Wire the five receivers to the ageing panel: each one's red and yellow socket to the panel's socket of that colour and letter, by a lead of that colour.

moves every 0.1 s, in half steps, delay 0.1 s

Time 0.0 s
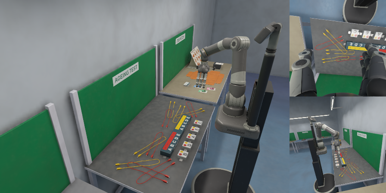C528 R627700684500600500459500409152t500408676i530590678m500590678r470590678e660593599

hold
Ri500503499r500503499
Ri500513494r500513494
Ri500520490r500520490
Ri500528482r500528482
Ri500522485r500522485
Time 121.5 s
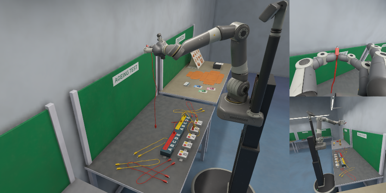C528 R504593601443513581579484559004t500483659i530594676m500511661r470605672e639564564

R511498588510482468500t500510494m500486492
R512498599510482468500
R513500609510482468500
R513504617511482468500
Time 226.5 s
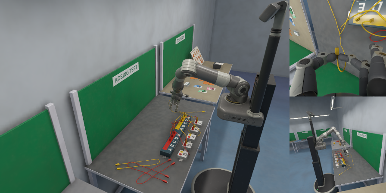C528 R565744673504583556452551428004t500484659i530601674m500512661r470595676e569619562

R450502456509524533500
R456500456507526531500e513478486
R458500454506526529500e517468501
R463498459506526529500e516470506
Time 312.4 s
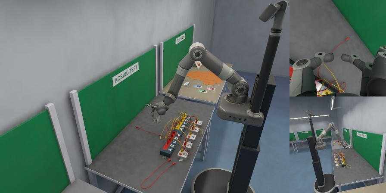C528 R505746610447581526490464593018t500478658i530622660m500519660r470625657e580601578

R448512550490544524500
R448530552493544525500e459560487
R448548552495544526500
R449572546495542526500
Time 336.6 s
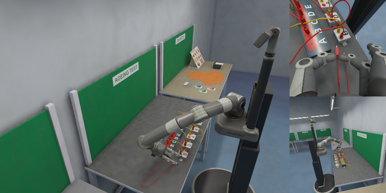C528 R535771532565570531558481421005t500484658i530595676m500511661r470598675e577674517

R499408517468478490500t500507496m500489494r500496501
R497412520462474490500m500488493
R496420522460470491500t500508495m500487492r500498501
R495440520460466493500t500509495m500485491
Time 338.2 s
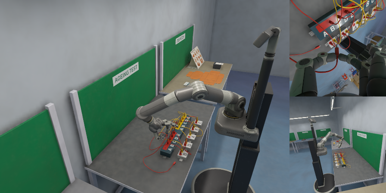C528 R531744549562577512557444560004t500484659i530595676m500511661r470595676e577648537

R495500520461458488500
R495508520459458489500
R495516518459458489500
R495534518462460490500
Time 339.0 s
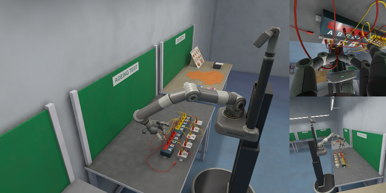C528 R529759556569572510502485599004t500484659i530595676m500511661r470595676e567662547

R499572504
R500548500
R500530500501500502500
R500512500t500509495m500486492
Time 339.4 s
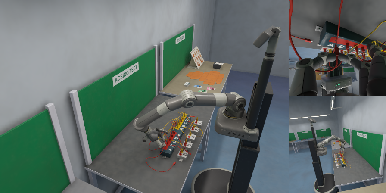C528 R529772557569572509498489599004t500484659i530595676m500511661r470595676e565670547

Rt500506497i500499501m500491495r500499500
Rt500505497m500492496
R500500500
hold
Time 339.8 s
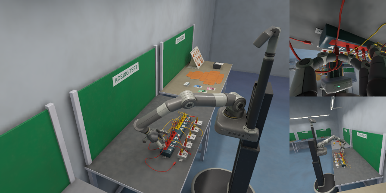C528 R529773557569572509498489599005t500484659i530594677m500511661r470594676e565670547

R498504501497496497500r500501500
R498508501493494491500
R501510502494496493500
R501508502
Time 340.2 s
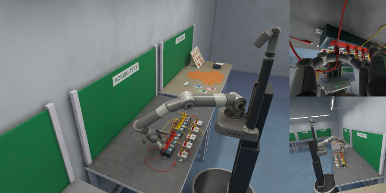C528 R529775557571570509495492600004t500484659i530594677m500511661r470595676e564674549

R502504499
R500506500
R500506500
R500504500
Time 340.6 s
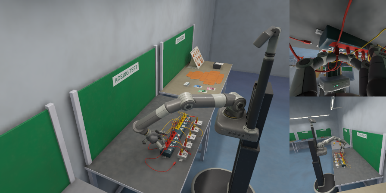C528 R529776557571570509495493600004t500484658i530594677m500511661r470595676e563675549

Rt500506497i500501499m500491495
Rt500507496m500489494
Rt500508496m500488493
Rt500509495m500486492
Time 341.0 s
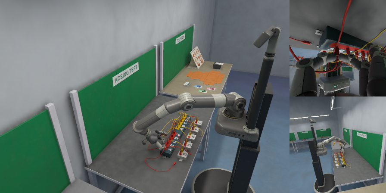C528 R529776557571570509495493600004t500484658i530595676m500511661r470595676e563675549

R502504499500498500500t500511494i500501500m500483490r500501500
R502506499498496501500t500515491m500477485r500501499
R502508501495494504500m500476484
R504506501494494514500t500516490i500499500r500499500
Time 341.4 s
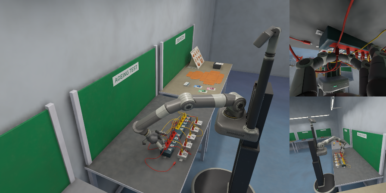C528 R529776557570571510492495600004t500484659i530596676m500511660r470595676e564674548

R506506500495496526500
R506502500497498534500
R504502501498498536500
R502502501497498534500
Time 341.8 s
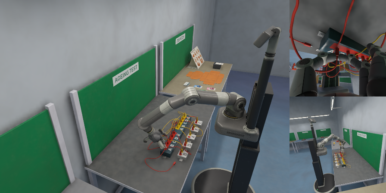C528 R529777557552585508491496599004t500484658i530595676m500511661r470595676e570657542

R504502501497498534500
R505502503500498535500
R504502501500498535500
R504504501497500534500
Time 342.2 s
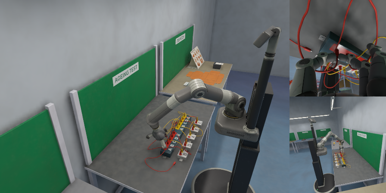C528 R529777557529596507490496599004t500484658i530595676m500511661r470595676e579643537

R504504501497500532500
R502504501500498521500
R502504501
hold
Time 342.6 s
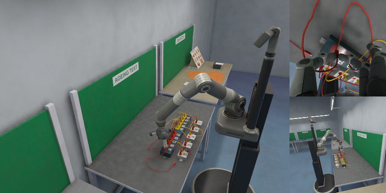C528 R529777557514599506490496599004t500484658i530595676m500511661r470595676e585636536

hold
R501506502t500520486m500469477
R500510500t500522485m500468475
R500512500
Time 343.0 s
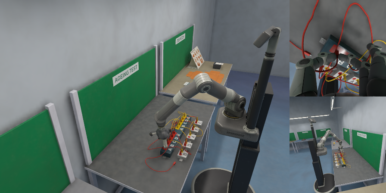C528 R529777557513599506490495599004t500484658i530595676m500512661r470595676e585636536

R501514502m500467475
R501516502
R502518501
R504520501
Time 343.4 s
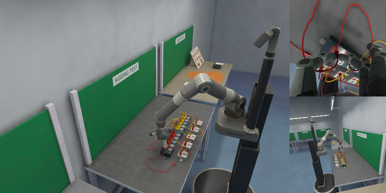C528 R529777557513599506490495599005t500484658i530595676m500512661r470595676e584636536

R504520501
R502520501
hold
hold
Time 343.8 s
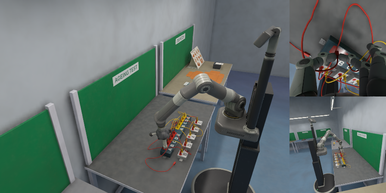C528 R529778557513599506490496599005t500484658i530595676m500512661r470595676e584636536

R504520501t500520487m500469477
R504522501t500519488m500471479
Rt500518489m500472481
R504524499t500517490m500473482
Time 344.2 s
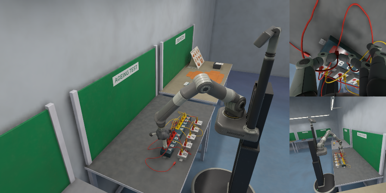C528 R529778557513599506490496599005t500484658i530595676m500512660r470595676e584637536

hold
Rt500516491m500473483
Rm500474484
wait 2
R504518499
R504512499t500515492m500475485
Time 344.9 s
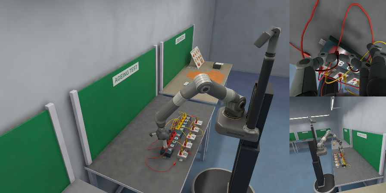C528 R529778557513599506490495599005t500484657i530595676m500513660r470595676e584637536

R502508499t500510494i500508496m500482489r500507497
R502506499501502496500t500501498i500517491m500496496r500520489
R499506498499502484500t500495500i500523486m500506499r500522486
R496508499499500467500t500494500m500508500r500523484
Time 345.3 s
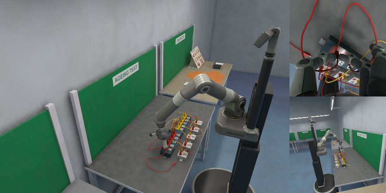C528 R529778557518598506491496599006t500484657i530609669m500512659r470610668e582638537

R491510498500500456500t500493501i500514490m500509501e441574534
R489508499499502454500t500496501i500509493
R492504500499502454500i500507495m500502501
R494504500500500458500m500499500
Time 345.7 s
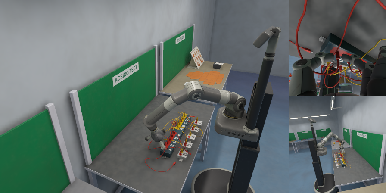C528 R528779557549587506491499600020t500478658i530623658m500521660r470625657e570656544

R496504501501500473500
Rt500501500m500499500
Ri500502498
R500500500
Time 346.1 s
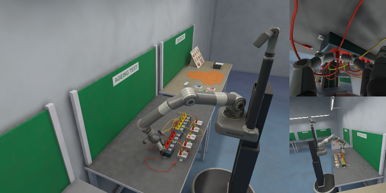C528 R528779557559581506491499600019t500478658i530623659m500520660r470625657e566665547

hold
hold
R507494504493500498500
R512490507489498497500
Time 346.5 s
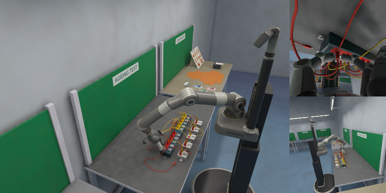C528 R528779557559580504491501600018t500478658i530623659m500520660r470625657e566664548

R510492507
R507498502
R506502498500500500500
hold
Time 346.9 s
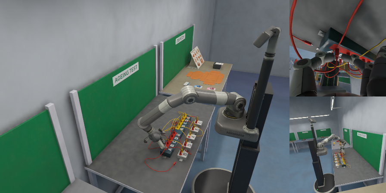C528 R530778558560580502490505599018t500478658i530623659m500520660r470625657e567662549

hold
Rt500504500i500502498m500496500
Rm500495500
Rt500504500m500495500
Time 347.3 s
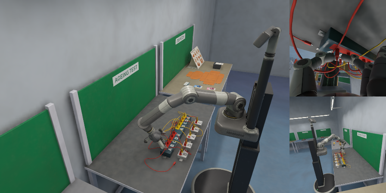C528 R530778558560580502490505599013t500481658i530622659m500517660r470625657e567662549

Rt500504500m500495500
Rt500499500m500495500
Rt500498500m500495500
Rt500502498i500502498m500495497
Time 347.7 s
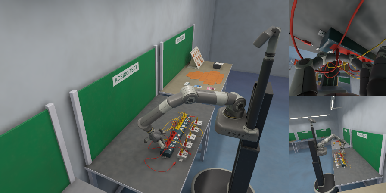C528 R530778558560580502490505599009t500481658i530622659m500513661r470625657e567662549

Rt500509495i500499501m500487492r500496503
R500500500t500515492i500495504m500480486r500492506
Rt500515492i500492506m500479486r500492507
Ri500491507r500492506
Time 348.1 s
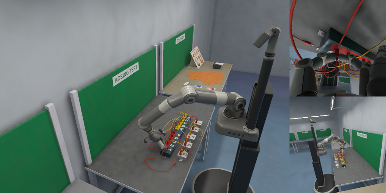C528 R530778558560580502490505599005t500483657i530617663m500512659r470618662e567662549

Rt500514492i500492506m500478486r500492506
Rt500515492i500492505r500492506
Ri500494504r500492505
Ri500495503r500492505
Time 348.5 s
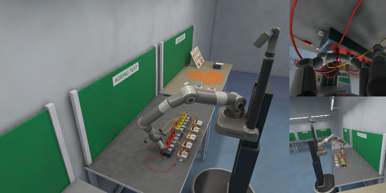C528 R530778558560580502490505599005t500484658i530607670m500512660r470610669e567662549

Ri500494503m500477485
Ri500495503r500494503
Ri500496502r500494503
Rt500515491i500495502
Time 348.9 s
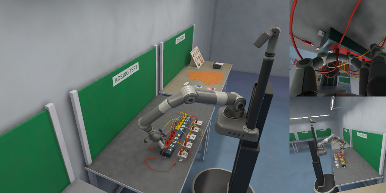C528 R530778558560580502490505599005t500484658i530602673m500512660r470601673e567662549

Ri500497501r500495503
Ri500497501r500495502
Ri500496502
hold
R500498500r500498501
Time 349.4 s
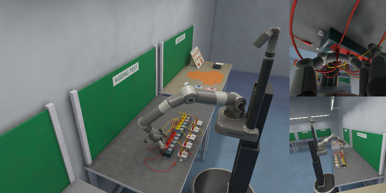C528 R530778558560580502490505599005t500484658i530596676m500512660r470596676e567662549

R500496500
R501494502
R501490502
R500492500
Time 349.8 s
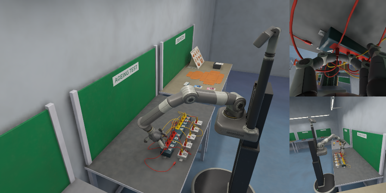C528 R530777558559580502490505599004t500484658i530595676m500511660r470595676e567661549

R500490500t500515491i500499500m500479486
R500488500t500516490m500477484
R500486500m500476484
R500488500
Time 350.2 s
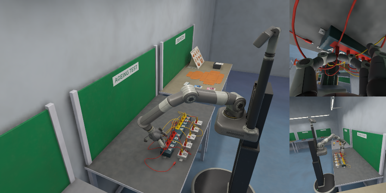C528 R530776558560580502490505599004t500484659i530594677m500511661r470595676e567660549

R500488500t500517489
Rt500516490m500478485r500499500
Rt500515491m500480487
Rt500511493i500498501m500485491r500497501
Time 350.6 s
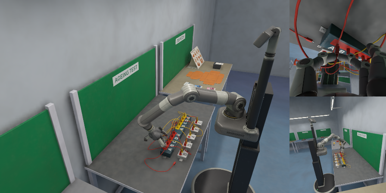C528 R530774558559580502490505599004t500484660i530594677m500511660r470594677e568659549

Rt500510494m500488493r500499501
Ri500499500
Ri500501500r500501500
hold
R502502499
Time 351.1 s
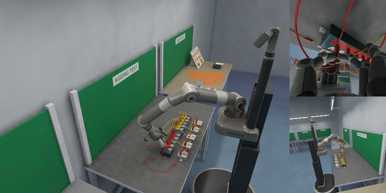C528 R530774558560580502490505599004t500484660i530594677m500511661r470593677e568659549

R502504499
R500506500
R500506500i500500499m500486492r500501499
Rt500512492i500501499m500484491
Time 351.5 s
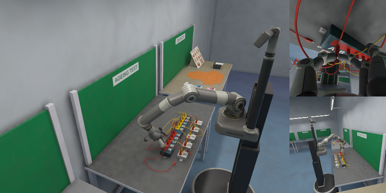C528 R530775557559580502490505599004t500484660i530594677m500511660r470593677e568660548

Rt500513491m500482489
Rt500515490m500480488
Rt500516489m500478486
Rt500518488m500476484
R501508502
hold
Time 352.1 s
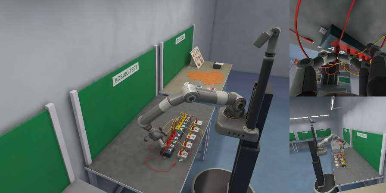C528 R530775557559580502490505599004t500484660i530595676m500511660r470594676e567660549

R502510501
R502510501
hold
hold
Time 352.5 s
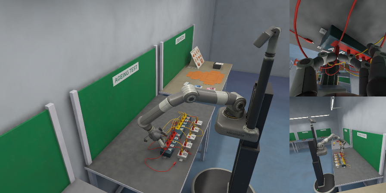C528 R530776557559580502490505599004t500484660i530595676m500510659r470594676e567660549

hold
hold
hold
hold
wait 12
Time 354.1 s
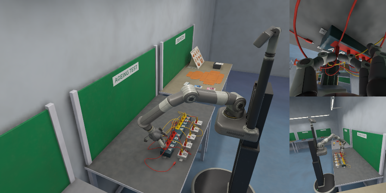C528 R530776557559580502490505599004t500484660i530595676m500510659r470594676e567660549

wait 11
R501506504
hold
hold
hold
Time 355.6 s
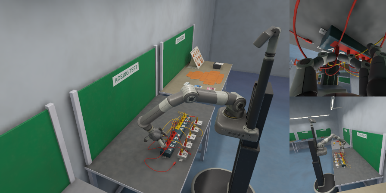C528 R530776557559580502490505599004t500484660i530595676m500510659r470594676e567660549

R501502502
R501500502t500518488m500477486r500501500
Rt500513491i500508496m500484490r500508496
R502500501t500502496i500517491m500498497r500517491
Rt500495498i500525485m500508500r500522487
R501500502t500494499i500517489m500510501r500520487
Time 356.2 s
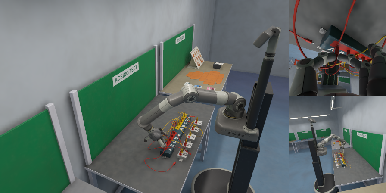C528 R530776558559580502490505599004t500483660i530605671m500511659r470605671e567660549

Rt500494499i500515488m500511502r500515488
Rt500497499m500505501r500509492
Ri500507494m500501500
Ri500504497
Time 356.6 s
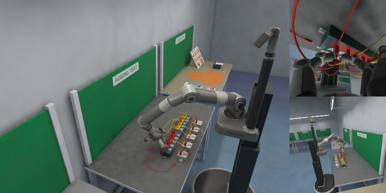C528 R530776558560580502490505599019t500478658i530623658m500520660r470623658e567660549

R496500499
R492498500i500501499
R489498499
R489498499
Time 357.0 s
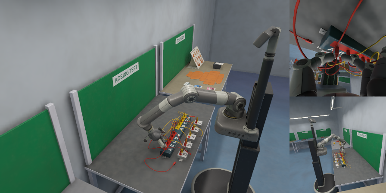C528 R529775558560580502490505599019t500478657i530625657m500520660r470624657e567661549

R494498500
Ri500503498
hold
Ri500503497
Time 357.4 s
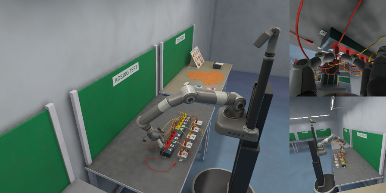C528 R528775558560580502490505599019t500478657i530623659m500520660r470624657e567662549

hold
R496500499501500502500
R479500500503500503500
R461500501506500507500
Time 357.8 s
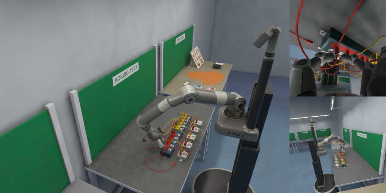C528 R527775557559581503490504599019t500478657i530624657m500520660r470624657e566663549

R455508503509502508500
R460516505508500506500i500501499
R471528506506500505500
R480536504504500505500
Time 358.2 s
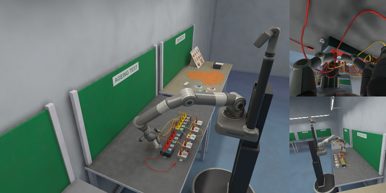C528 R518778558555583507490498600019t500478657i530624657m500520660r470624657e564671549

R490538503503500503500
R498534501
R498526501i500501499
R498516499
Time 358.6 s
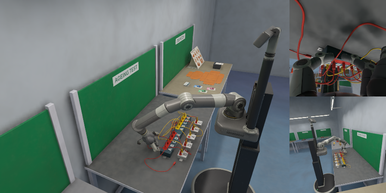C528 R516785558554584508491496599019t500478657i530625657m500520660r470624657e563677549

R495508491
R493504483
R491502482
R491500482
